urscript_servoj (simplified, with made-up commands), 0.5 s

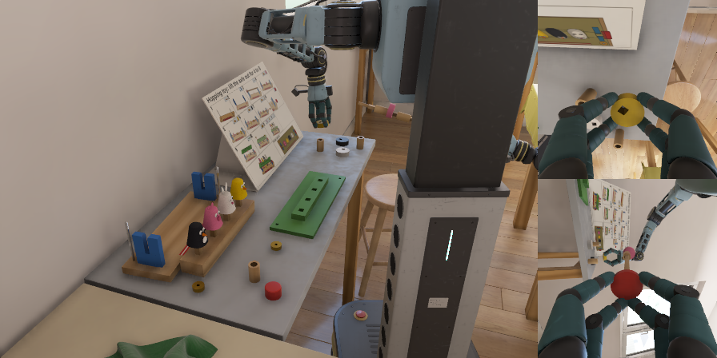R joints 36 68 -119 100 35 73 -10, 236 -157 111, 36 91 20, -11 -17 98, 28, tips 19 -23 130, 19 21 130, -19 5 130, -19 -4 131. L joints 83 53 -110 92 -85 63 18, 459 246 72, -9 -14 -99, 95 -32 -4, 23, tips 19 20 130, 19 -20 130, -19 -20 130, -19 20 130. Torso joints 726. Base. Camera -1001 363 631, 88 4 -47, 3 -100 -3
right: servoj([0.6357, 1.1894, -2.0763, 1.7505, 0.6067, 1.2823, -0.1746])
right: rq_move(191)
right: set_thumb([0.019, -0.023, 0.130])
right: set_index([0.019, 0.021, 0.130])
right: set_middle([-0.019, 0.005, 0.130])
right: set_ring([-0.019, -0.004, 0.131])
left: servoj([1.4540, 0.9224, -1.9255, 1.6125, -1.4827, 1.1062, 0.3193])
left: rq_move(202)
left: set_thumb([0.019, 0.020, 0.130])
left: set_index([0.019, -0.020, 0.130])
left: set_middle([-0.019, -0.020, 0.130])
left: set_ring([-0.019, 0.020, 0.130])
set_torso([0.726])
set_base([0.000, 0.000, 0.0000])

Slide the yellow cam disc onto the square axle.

right: servoj([0.5042, 1.1266, -2.0418, 1.6315, 0.7454, 1.4285, -0.3064])
right: rq_move(226)
right: set_thumb([0.018, 0.010, 0.114])
right: set_index([0.026, -0.027, 0.091])
right: set_middle([-0.019, -0.037, 0.086])
right: set_ring([-0.019, 0.041, 0.084])
left: servoj([1.3709, 0.8704, -1.8125, 1.3430, -0.8782, 1.2932, 0.8080])
left: rq_move(237)
left: set_thumb([0.018, 0.009, 0.126])
left: set_index([0.019, -0.002, 0.123])
left: set_middle([-0.019, -0.004, 0.124])
left: set_ring([-0.019, 0.003, 0.123])
set_base([0.000, 0.000, -0.0006])
